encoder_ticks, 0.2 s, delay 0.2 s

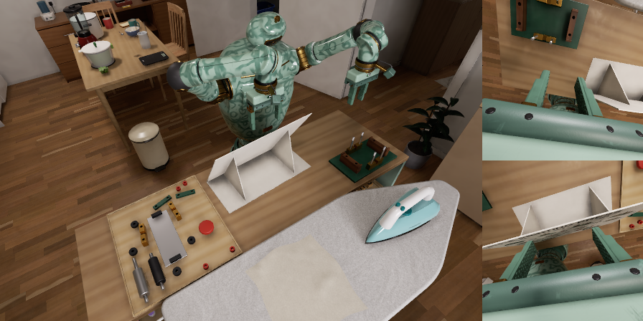R joints 154 38 -113 91 -96 127 4, 469 -222 329, -1 0 -100, -1 -100 0, 89. L joints 139 25 -101 77 -103 127 7, 526 140 306, 0 -1 -100, 0 -100 1, 41. Torso joints 239. Base. Camera 1072 -622 889, -62 31 -72, 50 86 -6
3800,2486,761,3085,958,3491,2090,89,3632,2331,895,2927,871,3495,2133,41,239,0,0,2048

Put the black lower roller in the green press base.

3800,2488,761,3085,958,3491,2089,89,3632,2329,895,2926,871,3495,2133,41,239,4,-115,2048
